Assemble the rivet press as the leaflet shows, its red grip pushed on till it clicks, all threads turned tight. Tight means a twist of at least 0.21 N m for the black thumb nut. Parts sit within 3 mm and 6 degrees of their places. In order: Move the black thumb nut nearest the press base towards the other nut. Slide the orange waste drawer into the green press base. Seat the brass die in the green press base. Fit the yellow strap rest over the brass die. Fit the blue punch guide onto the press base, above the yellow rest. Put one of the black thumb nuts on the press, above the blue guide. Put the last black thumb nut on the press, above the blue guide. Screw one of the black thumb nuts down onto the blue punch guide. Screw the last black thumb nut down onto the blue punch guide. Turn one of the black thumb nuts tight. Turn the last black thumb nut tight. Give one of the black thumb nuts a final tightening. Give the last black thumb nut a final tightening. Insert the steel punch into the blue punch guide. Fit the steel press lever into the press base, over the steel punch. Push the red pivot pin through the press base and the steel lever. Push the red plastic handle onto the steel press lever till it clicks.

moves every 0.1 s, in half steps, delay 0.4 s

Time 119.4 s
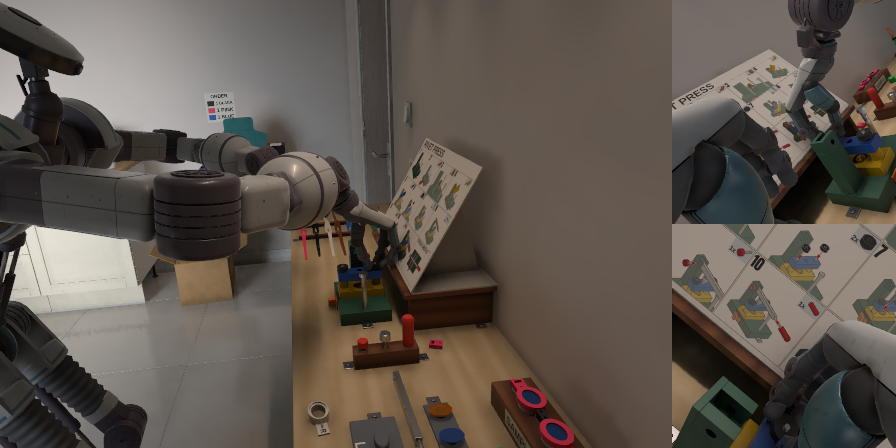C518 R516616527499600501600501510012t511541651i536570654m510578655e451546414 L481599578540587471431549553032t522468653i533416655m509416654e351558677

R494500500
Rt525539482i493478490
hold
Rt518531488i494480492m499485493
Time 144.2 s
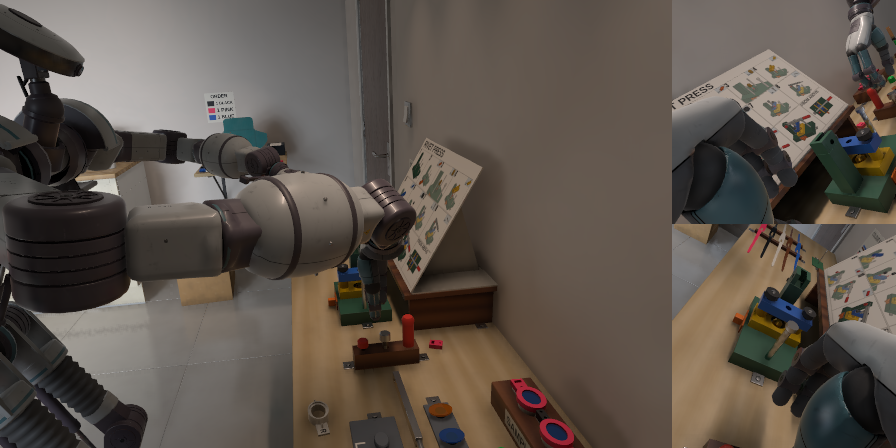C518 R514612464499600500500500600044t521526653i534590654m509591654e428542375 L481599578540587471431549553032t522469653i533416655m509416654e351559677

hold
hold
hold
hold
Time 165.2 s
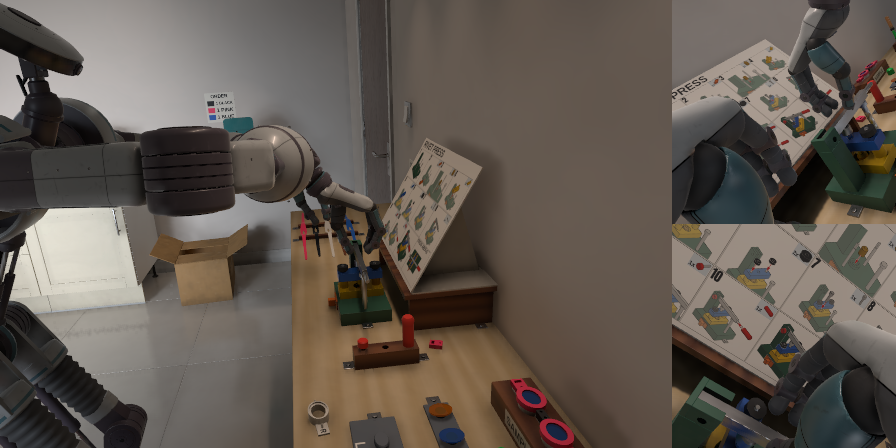C518 R507601519506600496600494505028t521533653i534582655m509582654e449528407 L489600575532591476427540555035t521470653i533414655m509414654e363563673

R493504400502498504500e443506412 L507502498
R497514402502498504500e443510419
R495530404502498504500e441518424 L499500502500500500500
R497542405502498504500e442524429
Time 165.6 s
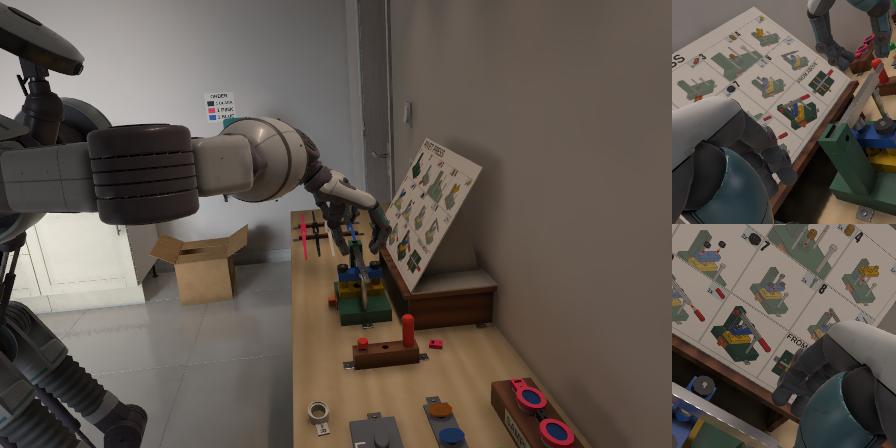C518 R506597495504600497600497507044t521526653i534590655m509590654e439527389 L499601570523596483422529556036t521470653i533414655m509414654e379566666

R498550407502498504500e442524435
R498554416e447524445
R497554429502498501500e455522457
R499550449500498503500
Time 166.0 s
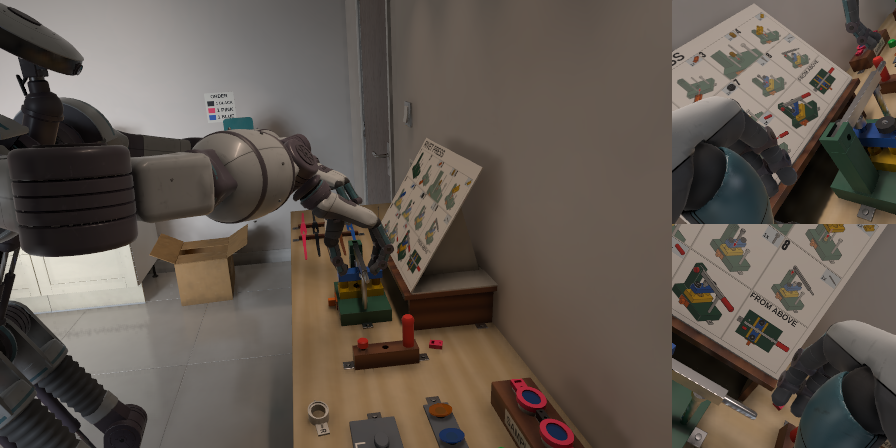C518 R505602478502600499600498508044t521526653i534590655m509590654e426530373 L499601570524596483422529556036t521470653i533414655m509414654e379566666

R499542467
R502524486
R501510496
R500500500
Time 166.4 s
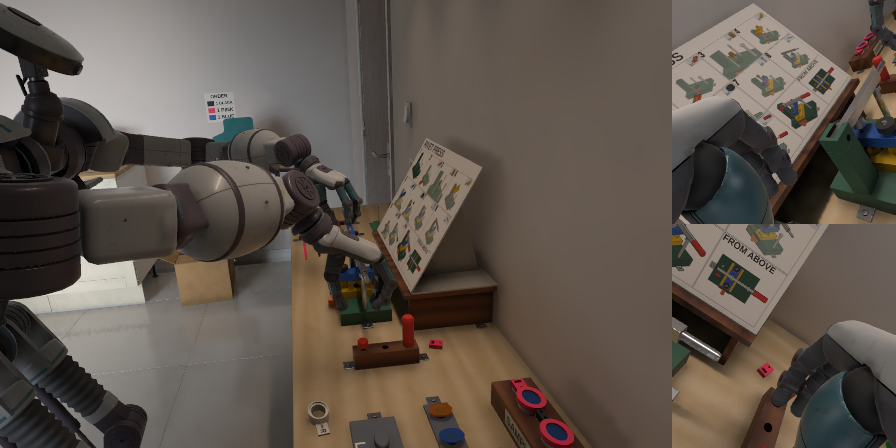C518 R504613463500600500600500510044t521526653i534590655m509590654e417535364 L499601570524596483422529556036t521470653i533414655m509414654e379566666

hold
hold
hold
R502518501t500503500i500496500m500497500
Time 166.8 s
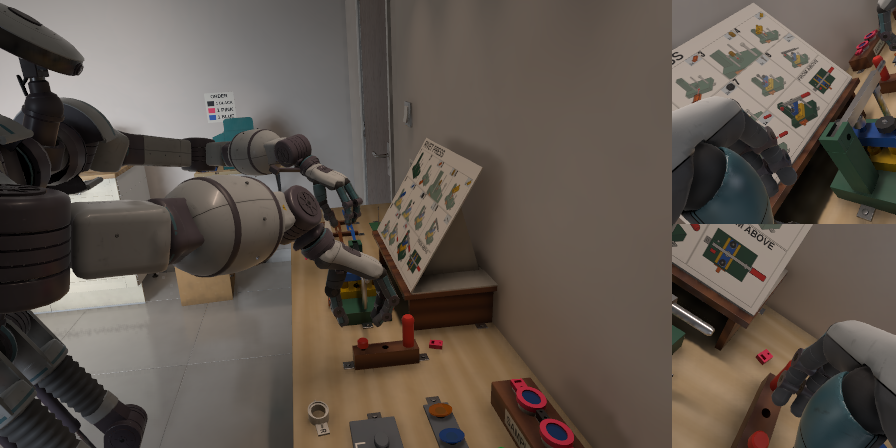C518 R504616461499600500600501510044t521526653i534590655m509590654e416536363 L499601570524596483422529556036t521470653i533414655m509414654e379566666

R504536501t500505500i500495500m500496500
R504550501502498501500
R504550501i500499500m500499500e506516505
R502544501t501511498i499495499m500495499e506512505
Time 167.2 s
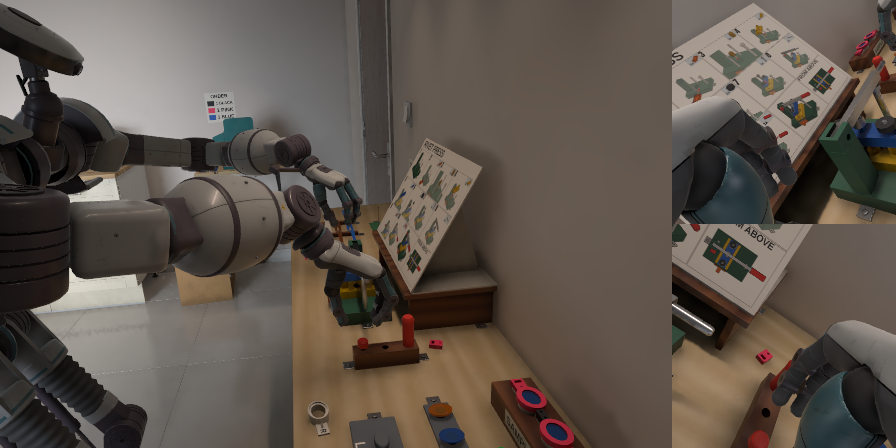C518 R504618461499600500600501510041t521527653i534588655m509589654e416537363 L499600570524596483422529556036t521470653i533414655m509414654e379566666

R500532500t500501500i499500500m500499500e503510503
R499520502t500504500i499497500m500497500
R500508500t499495501i500502500m500501501
hold
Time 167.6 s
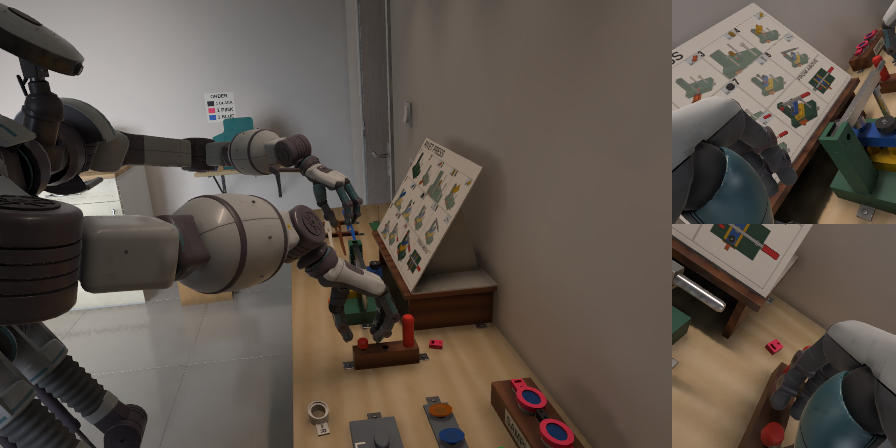C518 R505627461499600500599501511033t521532653i534585654m509586654e418540365 L499601570524596483422529556036t521470653i533414655m509414654e379566666

Ri501502500
Rt500501500i501499500m500499500
Rt500504500i500497500m500495500
Ri500496500
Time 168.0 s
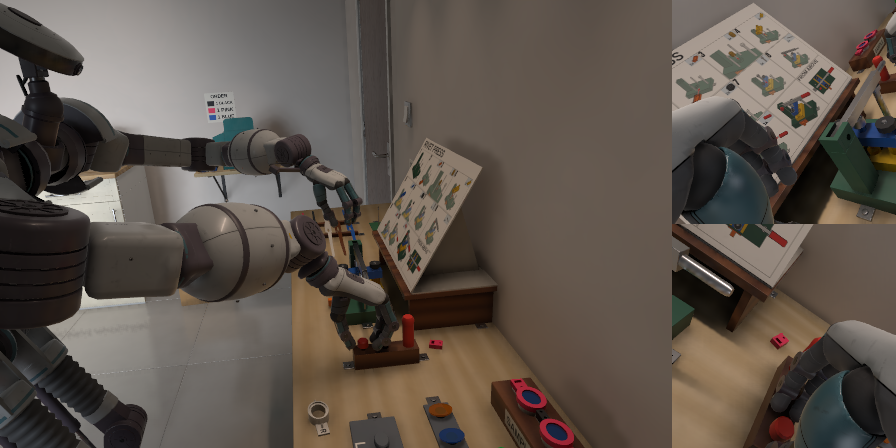C518 R505630461499600500599501511032t521532653i533584654m509585654e418541365 L499601570524596483422529556036t521470653i533414655m509414654e379566666

Rt500504500i500496500m500495500
Rt500503500i500496500m500495500
Rt500503500i500496500m500495500
Rt500503500i500496500m500495500
Rt500503500i500496500m500495500
